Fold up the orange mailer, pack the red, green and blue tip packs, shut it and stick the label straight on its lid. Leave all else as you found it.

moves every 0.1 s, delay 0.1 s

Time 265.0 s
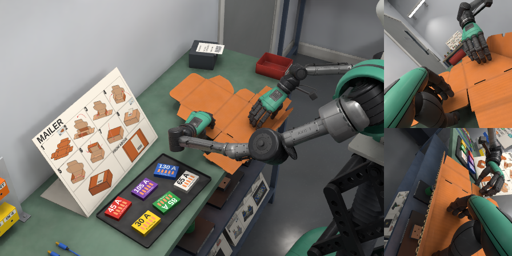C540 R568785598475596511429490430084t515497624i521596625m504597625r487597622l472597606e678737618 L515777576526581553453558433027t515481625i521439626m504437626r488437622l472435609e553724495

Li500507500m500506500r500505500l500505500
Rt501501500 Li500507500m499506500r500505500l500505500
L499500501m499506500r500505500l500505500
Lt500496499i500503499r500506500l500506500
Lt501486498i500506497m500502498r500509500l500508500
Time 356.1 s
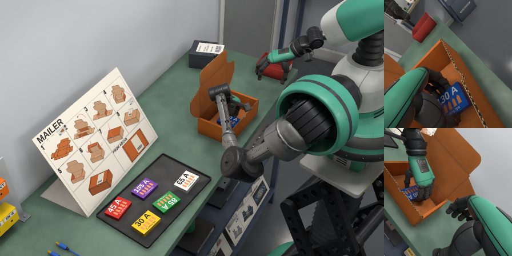C540 R573752621484599502403484516071t515504625i521590626m504590625r487590622l472591608e686687613 L536783598491599506447500415046t515484624i521422625m504422625r488425621l473426609e534740494

Lt500480496i500510498m500507498r500501501
Lt500493500i500504500m500502500r500501500
Lt500501500i500499500m500499500r500499500l500499500
Lt500501500i500498500l500498500
Lt500501500i500498500m500498500r500498500l500497500
Lt500502500i500498500m500497500r500498500l500497500
Lt500506500i500494500m500494500r500494500l500493500
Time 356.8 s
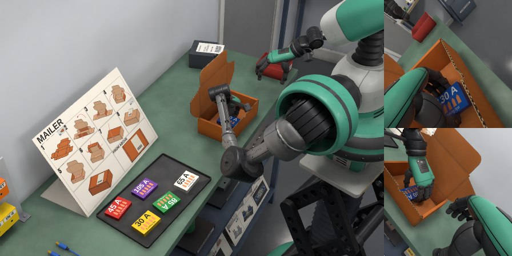C540 R573752621484599502403484516071t515504625i521590626m504590625r487590622l472591608e686687613 L536784598491599506447500415051t515486624i521420625m504421626r488422621l473424609e534740494

Lt500510500i500487500m500490500r500488500l500487500
Li500485500m500492500l500488499
Lt500505500i500487499r500493501
Li500492499l500498499
hold
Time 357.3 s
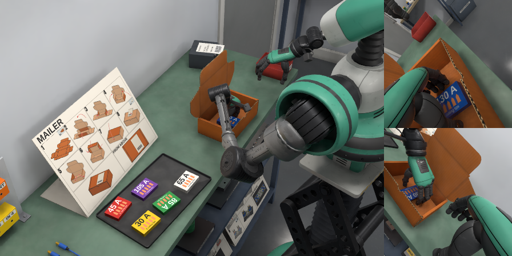C540 R573752621484599502403484516071t515504625i521590626m504590625r487590622l472591608e686687613 L536784598491599506447500415073t515496625i521405625m504411626r488410621l473412610e534740493

Li500499500
Li500506501
L500497500i500508501m501500500
L500481500
L500464500i500504500
L500452500
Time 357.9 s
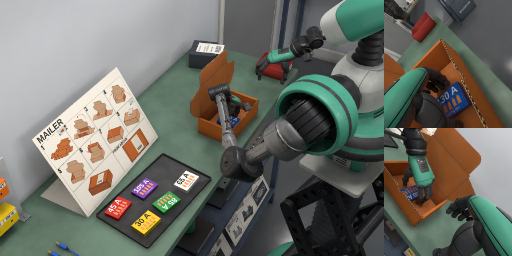C540 R573752621484599502403484516071t515504625i521590626m504590625r487590622l472591608e686687613 L536782598491599506447500415071t515496625i521409626m504411625r488410622l473412610e534740494

L499453498
L492464484500496500500
L484477467499491499500
L477490451499487499500
L473495443500485499500
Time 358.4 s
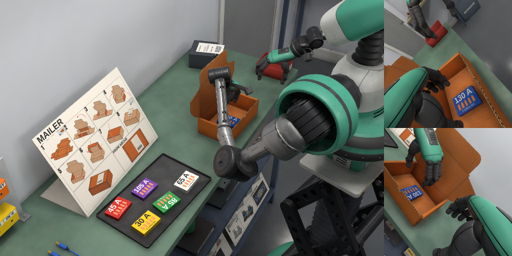C540 R573752621484599502403484516071t515504625i521590626m504590625r487590622l472591608e686687613 L533763592490599505452500412071t515496625i521411625m505411625r488410622l473412610e529737489

L471499438500483500500
L470499438499483500500e501500438
L471499439499483500500e504496439
L471499439499483499500e506491439
L469499440499481500500e509486440
